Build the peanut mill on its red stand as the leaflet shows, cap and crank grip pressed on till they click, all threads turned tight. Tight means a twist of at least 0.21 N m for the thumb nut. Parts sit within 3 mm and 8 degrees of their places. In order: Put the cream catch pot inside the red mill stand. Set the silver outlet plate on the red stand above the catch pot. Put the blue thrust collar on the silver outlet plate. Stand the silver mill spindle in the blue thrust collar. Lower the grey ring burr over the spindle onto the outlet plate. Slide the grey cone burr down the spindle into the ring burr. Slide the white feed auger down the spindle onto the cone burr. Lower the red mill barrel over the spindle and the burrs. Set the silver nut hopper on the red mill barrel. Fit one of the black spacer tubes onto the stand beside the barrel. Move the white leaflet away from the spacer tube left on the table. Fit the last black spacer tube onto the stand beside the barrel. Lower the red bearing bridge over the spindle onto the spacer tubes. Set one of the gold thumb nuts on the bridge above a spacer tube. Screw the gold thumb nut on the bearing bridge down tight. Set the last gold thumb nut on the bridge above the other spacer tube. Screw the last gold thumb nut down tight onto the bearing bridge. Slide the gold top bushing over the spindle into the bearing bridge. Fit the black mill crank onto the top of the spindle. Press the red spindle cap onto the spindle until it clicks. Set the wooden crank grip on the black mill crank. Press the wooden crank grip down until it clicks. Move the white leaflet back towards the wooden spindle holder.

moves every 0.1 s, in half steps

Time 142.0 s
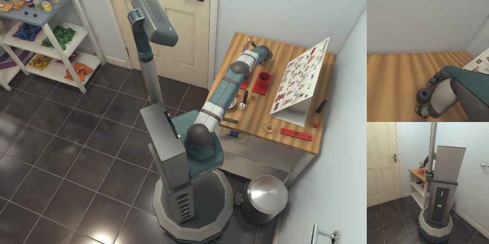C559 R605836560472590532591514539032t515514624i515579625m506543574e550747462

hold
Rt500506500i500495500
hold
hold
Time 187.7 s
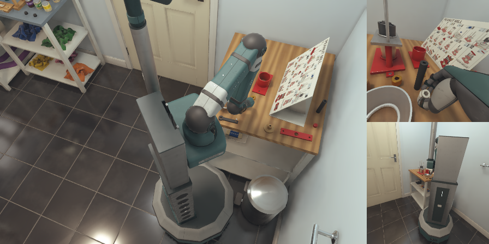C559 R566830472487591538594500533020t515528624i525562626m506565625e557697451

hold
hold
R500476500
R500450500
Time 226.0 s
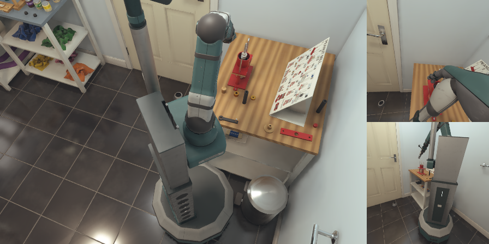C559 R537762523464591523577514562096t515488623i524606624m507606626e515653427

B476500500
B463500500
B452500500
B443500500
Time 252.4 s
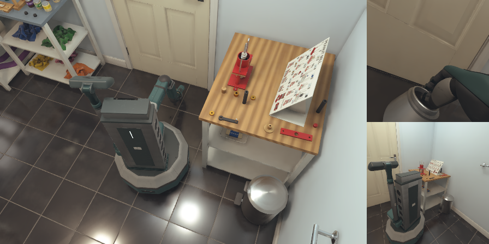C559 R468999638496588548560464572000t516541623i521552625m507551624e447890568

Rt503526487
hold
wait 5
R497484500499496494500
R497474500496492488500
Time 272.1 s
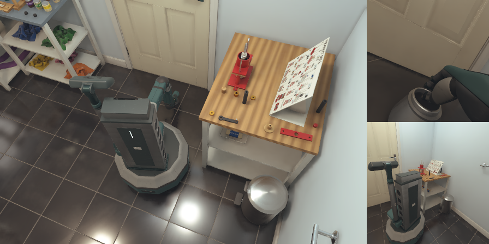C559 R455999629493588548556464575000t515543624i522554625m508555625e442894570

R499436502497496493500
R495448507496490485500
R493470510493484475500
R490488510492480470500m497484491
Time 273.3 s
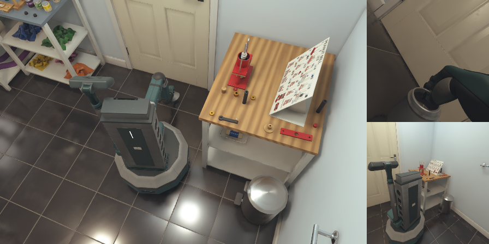C559 R452999634527587540502457590000t515543624i522554625m508554625e437885571

R491502509495480469500
R491502509496480468500
R491502509496480468500
R490502507496480468500
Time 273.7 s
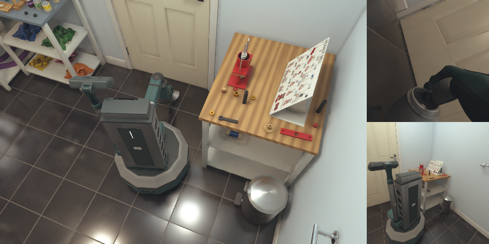C559 R451999636541581542480463591000t515543624i522554625m508554625e435887572

R490504507496482468500
R491504509496482468500
R491504509496482468500
R493502507496482468500
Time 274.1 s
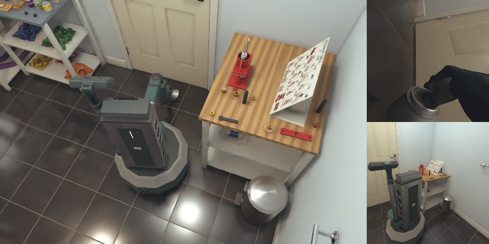C559 R450999637553571546461472588000t516543624i522554625m508554625e433889573

R493504507494482467500
R493504507494482467500
R491504509496482468500
R493504507497482466500
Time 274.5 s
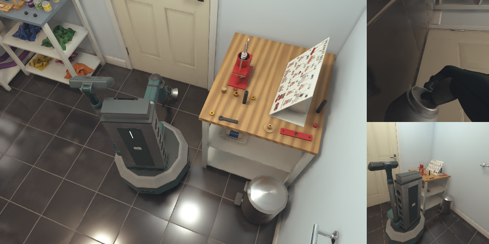C559 R449999639562559551445486582000t516543624i522555626m508553624e431891573

R493504507497482466500t504528486m497485491
R493504507497484466500
R493504507497484466500
R494506508497484466500
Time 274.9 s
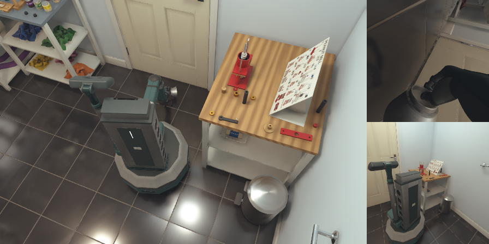C559 R448999641568544558434503575000t516543624i522555626m507553624e429894574

R494506508497484466500
R493506507497484466500
R494508505499486467500
R495518507498488472500
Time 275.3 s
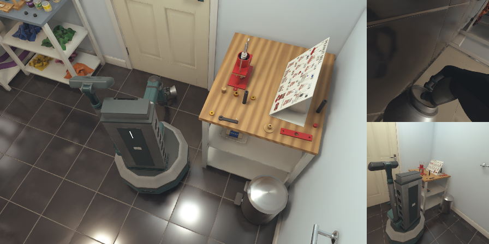C559 R446999643570528565429521567000t516543624i522555626m507553624e428898574

R497524505498490479500
R498522503499494487500
R500514500
R500508500500500500500
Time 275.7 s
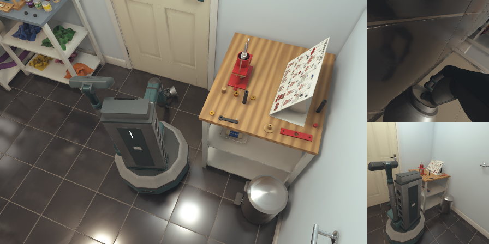C559 R446999644570521568429529564000t516543624i522555626m507553624e427904574

R500506500
Rt502528486
hold
hold
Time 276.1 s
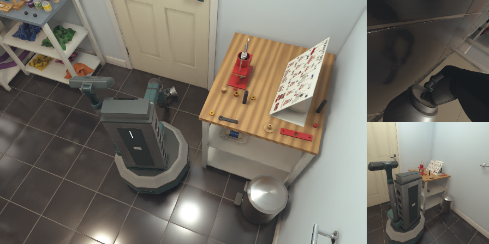C559 R446999644570521568429529564000t516543624i522555626m507553624e427904574

R500506500
R500512500
R501516498
R501516498
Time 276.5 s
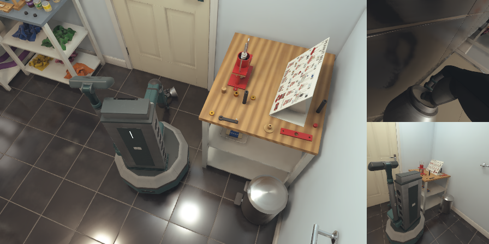C559 R446999644570521568429528564000t516543624i522555626m507553624e427907574

R500516500
R500514500
R498510499
Rt502527487
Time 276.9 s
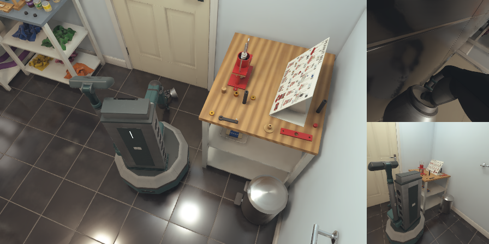C559 R446999643570521568429529564000t516543624i522555626m507553624e427910573

hold
hold
R497502500t500514494i499491496m499493496
R496506499500500503500t500500499i500499500m500499500
R494508498t500498500i500502500m500502500
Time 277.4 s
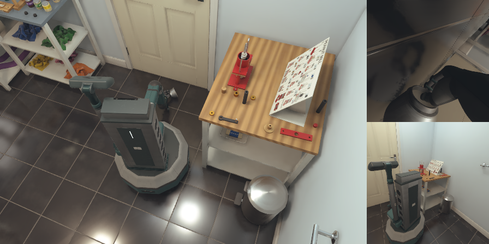C559 R445999644570522568428527564000t516541624i523556626m507554625e427910573

R494508498499500504500t500496500i500504500m500504500
R493508500499500504500t500492500i500508500m500508500
R491508499501500506500t499490500i500507500m500508500
R491508499t499490500i501503500m499505501
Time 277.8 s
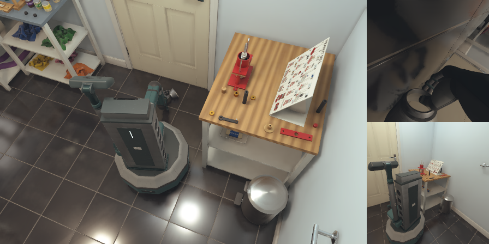C559 R444999643569524568428525565015t516533624i523563626m507562625e426912573

R493506500500500503500t499489500i501503500m499505501
R493506500500500503500t499486500i501507500m500508501
R492506501501500506500t499487500m500507500
R490502503501502508500t500493500
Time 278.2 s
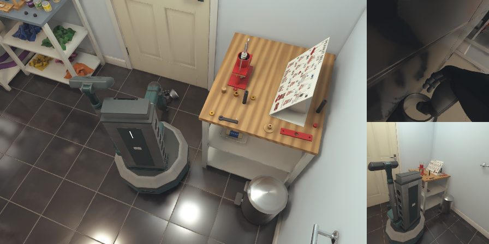C559 R442999643569526568427522565036t515518624i524569626m507569625e426913573

R490498503501502513500t500497500i500506500m500506500
R489498505501504516500t500496500i500509500m500510500
R491498506501504516500
R491498506502504514500
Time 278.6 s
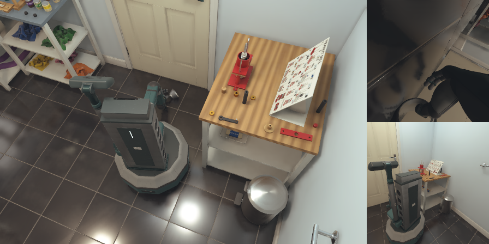C559 R441999644568532567427514567049t515514624i524578626m507579625e425912573

R492500504501504513500
R493502503500502510500
Rt501501501
hold
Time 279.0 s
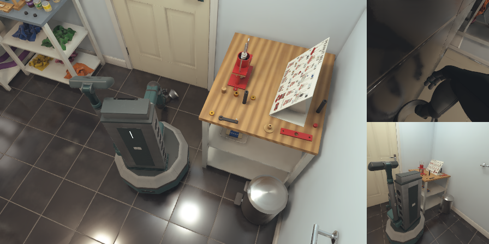C559 R439999645567535566428510568051t515514624i524579626m507580625e424912573

hold
hold
R503500492500500500500
R503500485
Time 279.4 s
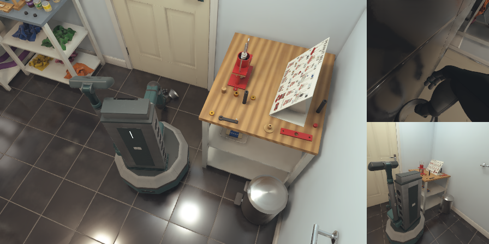C559 R440999644567535565428510568050t515515625i524579626m507580625e424912573

R500500483
R496498485
R490500486
R488500486500498500500
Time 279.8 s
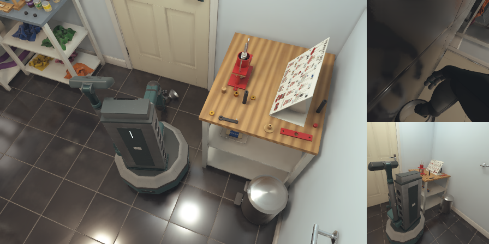C559 R438999641566535566427510568050t515515625i524579626m507580625e424911573

R488500486
R488500486500498500500
R483498486500496500500
R477496484500496500500
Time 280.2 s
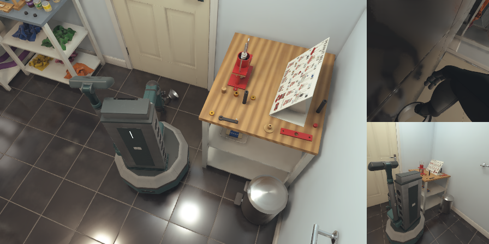C559 R436999638565535567426510567050t515515625i524579626m507580625e422910574

R475488487500496500500
R476482488500496500500
R480466491501496498500
R483456490500496500500
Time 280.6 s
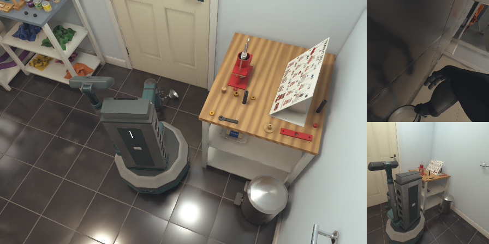C559 R430999635563535569424510564050t515515625i524579626m507580625e420906574

R486448492
R489454495500498500500
R494476498
R498498499
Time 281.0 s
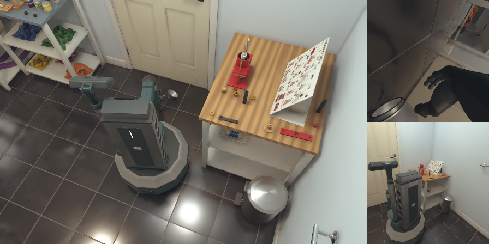C559 R428999634562535570423510563050t515515625i524579626m507580625e418898575

R501508498
R500506500
R500504500t500499499
hold
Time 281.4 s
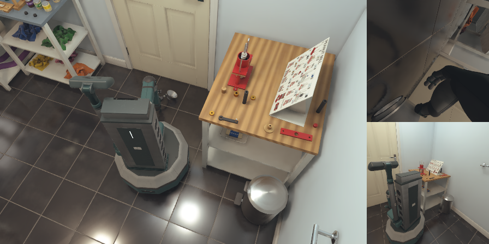C559 R428999634562535570423510563050t516515625i524579626m507580625e418899575

Rt499499499
hold
hold
R496504499500498500500
R488506499
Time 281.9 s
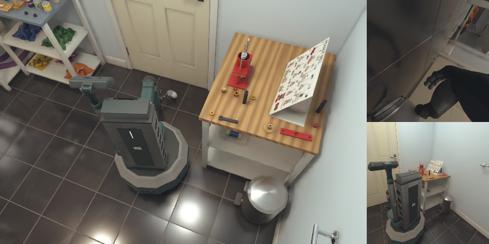C559 R428999634562535570423510563050t515514624i524579626m507580625e418899575

R487508498
R487508498500498500500t500500501
R487510498500496500500
R486510500
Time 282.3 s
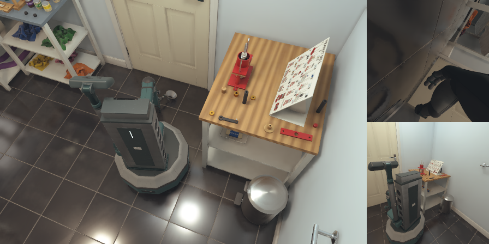C559 R425999634560535572422510561050t515514625i524579626m507580625e417901575

R487510498
R487510498500498500500
R487510498500498500500
R488512499500498500500
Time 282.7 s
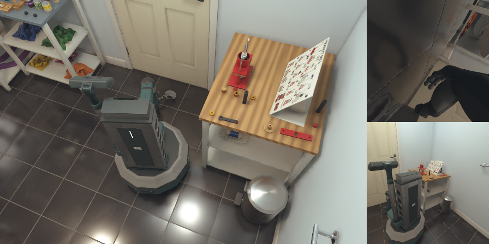C559 R423999634559535572421510560050t515514625i524579626m507580625e415903575

R488512499500498500500
R487510498500498500500
R484508498500496500500
R484508498
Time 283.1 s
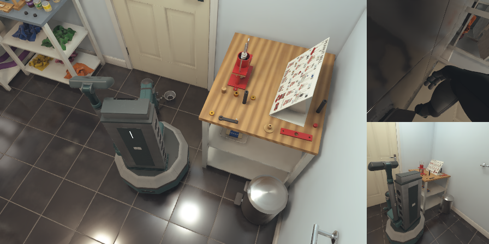C559 R420999633558535574419510558050t515514625i524579626m507580625e414905574

R482504497500496500500
R480498498500496500500
R481486499500496500500
R487472498
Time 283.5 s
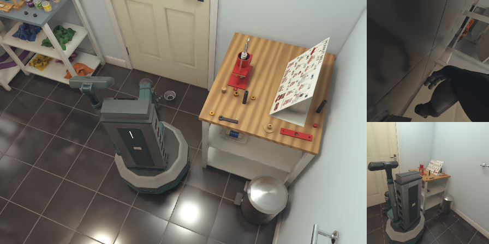C559 R416999633556535575418510556050t515514625i524579626m507580625e411905574

R491458499500498500500
R493448500
R494448501
R496454499
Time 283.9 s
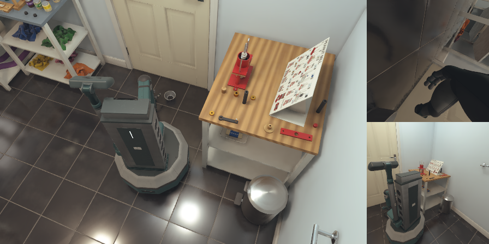C559 R414999633555535576417510555050t515514625i524579626m507580625e410895575

R497476500500500500500
R500496500
R500508500
R500506500
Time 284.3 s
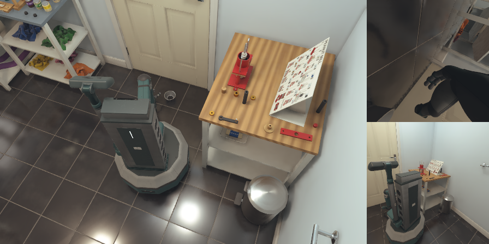C559 R414999633555535576417510555050t515514625i524579626m507580625e410893575

R500504500
hold
hold
hold
R501478498500502503500t500512500i500488500m500488500
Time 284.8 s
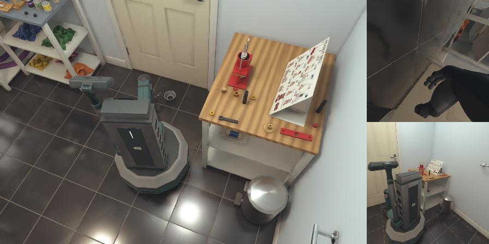C559 R414999633555535576417510555050t515514625i524579626m507580625e410893575

R504460498500504507500
R509462494497508518500t500508500i500495500m500492500
R514480490494514525500t501509498i499495499m500496499
R518492488494516533500t500503500i500498500m500497500
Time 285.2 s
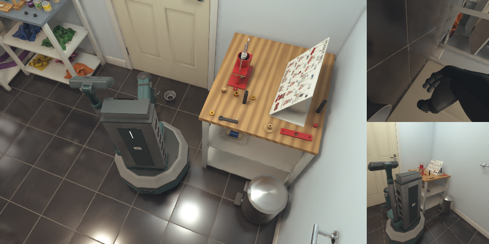C559 R416999631555543572420502560028t515526625i524569626m507569625e411886574

R518498488494518533500t501508498i500493499m500495499
R518500488494518533500t501515496i499491498m499492498
R518500488496518534500t500498500i500501500m500501500
R518498488497518532500m500503501
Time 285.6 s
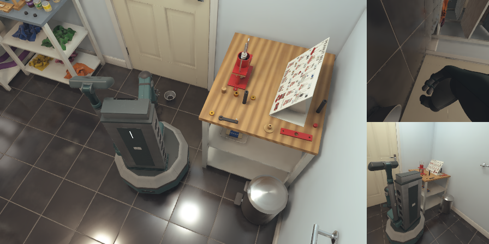C559 R419999629551558563430486570010t516537622i523561624m506562624e414883574

R518498488497518532500i501505501
R518498488497520532500
R520500489497520532500
R520500489495520531500
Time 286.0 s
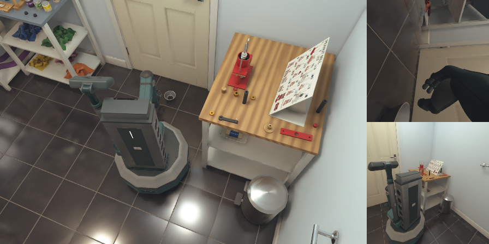C559 R423999626545570555445473579024t515527624i524566625m506566625e418881573

R518500488495520531500
R518498488498520530500
R519500487500520532500
R519500487498520530500
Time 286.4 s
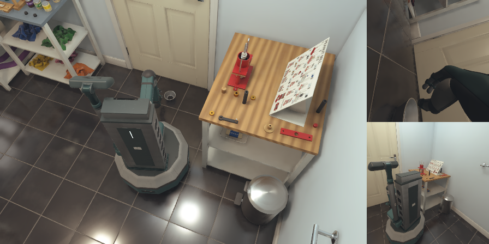C559 R426999623535580548464464586024t515527624i524566625m506566625e421879573

R521500488498522530500
R520500489498522530500
R518502488500522532500
R519500487501522530500
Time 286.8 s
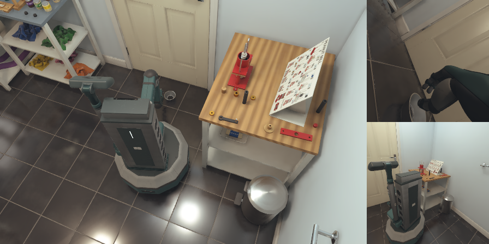C559 R429999620523588543486460590024t515527624i524566625m506566625e425878572

R519500487501522530500
R519502487499522529500
R521502488499522529500
R521502488501522530500
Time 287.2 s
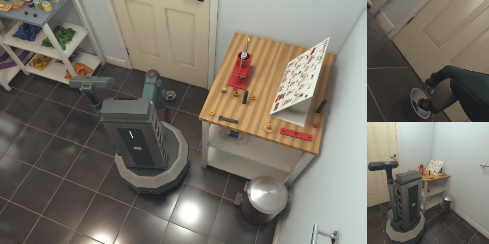C559 R432999618510591540509459591024t515527624i524566625m506566625e428878572

R519502487501524530500
R521508488502524528500
R521514495503522527500
R518528506502514518500
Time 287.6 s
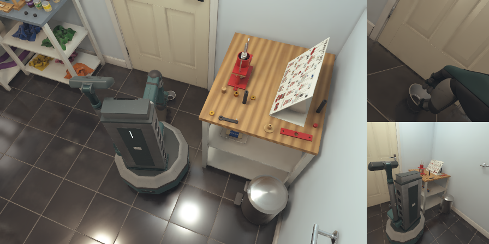C559 R436999616498591541532462587024t515527624i524566625m506566625e432879571

R514538512500508507500
R507532510
R505520503
R502510501500500500500
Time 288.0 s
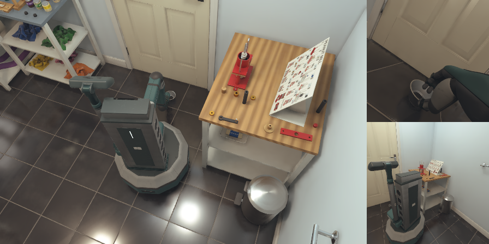C559 R438999617496591541536463586024t515527624i524566625m506566625e433885572

R500506500
R500502500
hold
hold
hold
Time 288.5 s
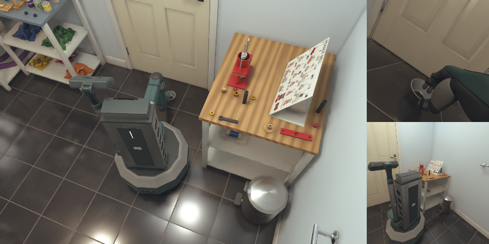C559 R438999617496591541536463586024t515527624i524566625m506566625e433886572

R501514506
R501528508
R503534510
R505528511
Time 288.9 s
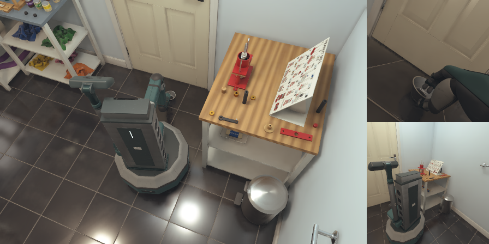C559 R438999619496591541536463586024t515527624i524566625m506566625e433890573

R506528509
R504526508
R502516504
hold
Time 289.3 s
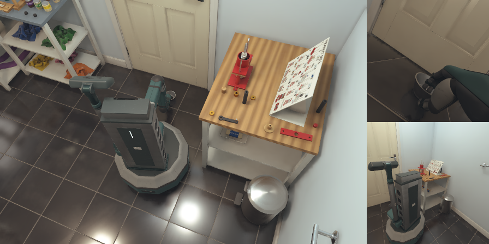C559 R439999621496591541536463586024t515527624i524566625m506566625e434895573

hold
Rt500505500i500495500m500495500
hold
Rt500505500i500495500m500495500
Rt500504500i500495500m500495500
